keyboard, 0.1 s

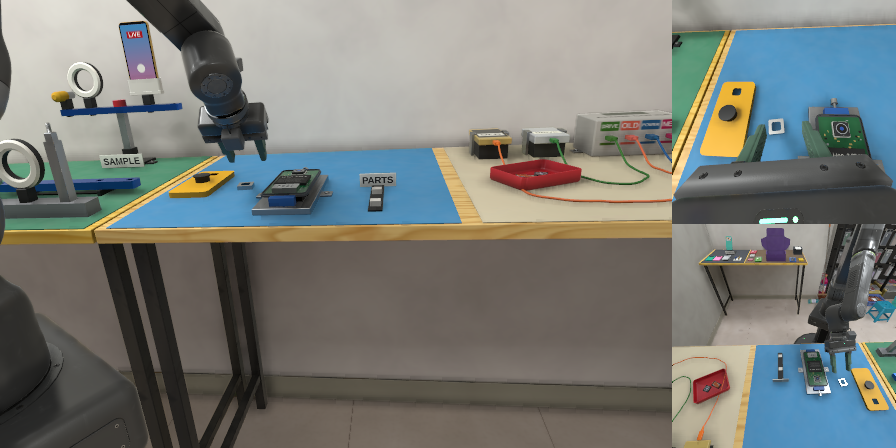R -182 163 855, 1 71 70, 100 0 -1, 51. Camera 1100, -2 35 94, 100 6 0

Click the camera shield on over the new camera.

> a6 f8 w8 x4
